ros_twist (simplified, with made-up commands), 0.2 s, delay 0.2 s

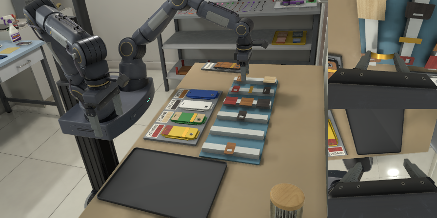R 340 -466 228, 0 0 -100, 1 -100 0, 110. L 605 238 61, 0 0 -100, 1 -100 0, 59. Base. Camera 866 -1118 712, -40 77 -50, 91 38 -14

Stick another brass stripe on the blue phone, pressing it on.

right_twist: {linear: {x: 0.000, y: 0.000, z: 0.000}, angular: {x: 0.00, y: 0.00, z: 0.00}}
right_gripper: {position: 0.110}
left_twist: {linear: {x: -0.183, y: -0.160, z: 0.001}, angular: {x: 0.00, y: 0.00, z: 0.00}}
left_gripper: {position: 0.058}
cmd_vel: {linear: {x: 0.000, y: 0.000}, angular: {z: 0.00}}
